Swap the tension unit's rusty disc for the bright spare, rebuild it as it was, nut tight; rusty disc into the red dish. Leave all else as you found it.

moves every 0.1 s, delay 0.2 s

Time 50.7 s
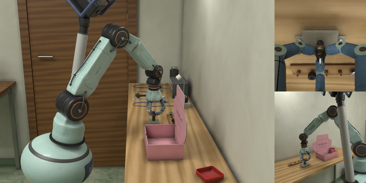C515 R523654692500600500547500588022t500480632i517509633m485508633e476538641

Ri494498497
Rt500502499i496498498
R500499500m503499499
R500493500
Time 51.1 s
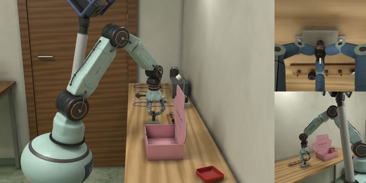C515 R523654692500600500547500588021t500481632i516509632m485508632e476538641

R500486500
R500483500
R500483500
R500483500
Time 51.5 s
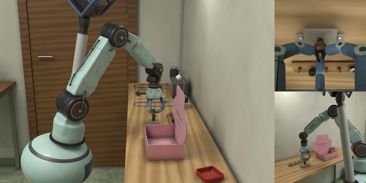C515 R523648692500600500547500588021t500481632i516509632m485508632e474537640

R501484501
R510488507
R523492514
R534500520
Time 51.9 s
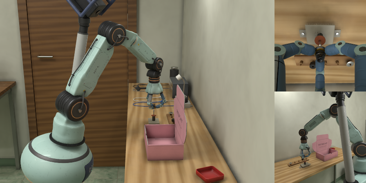C515 R526642694500600500547500588021t500481632i516509632m485508632e473536639

R540506524
R541513525
R539520524m504499497
R529527518t500503499i496497498m505499497
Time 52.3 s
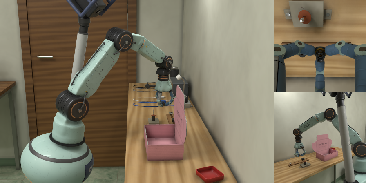C515 R541644703500600500547500588021t500481632i516509632m485508632e484547648

R519530511
R509524505
R503516501t500502499m504499498
R500508500i496498498m503499498
